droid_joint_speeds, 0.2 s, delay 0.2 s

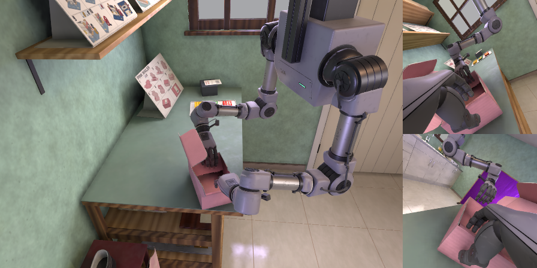R joints -6 4 111 58 -96 -76, 347 -121 854, 1 29 -96, 3 96 29, 48, tips 15 17 125, 23 79 125, 5 79 125, -13 76 122, -34 75 110. L joints -5 5 114 66 -98 -72, 347 106 893, 0 -38 -93, 0 93 -38, 37, tips 15 -21 124, 23 -73 125, 5 -73 125, -13 -73 122, -34 -74 109. Torso joints 532. Base. Camera 614 744 1653, -20 -79 -58, -96 28 -4

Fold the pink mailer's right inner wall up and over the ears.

[0.05, -0.08, -0.03, -0.28, -0.10, -0.04, 0.65, 0.000, 0.000, 0.000, -0.001, -0.011, -0.002, 0.000, -0.011, -0.003, 0.000, -0.010, -0.005, 0.002, -0.007, 0.000, 0.01, 0.01, -0.06, 0.01, 0.03, -0.05, 0.70, 0.000, -0.023, -0.004, 0.001, 0.009, -0.002, 0.000, 0.005, -0.001, 0.000, 0.000, 0.000, 0.000, 0.000, 0.000, -0.001, 0.000, 0.000, 0.00]
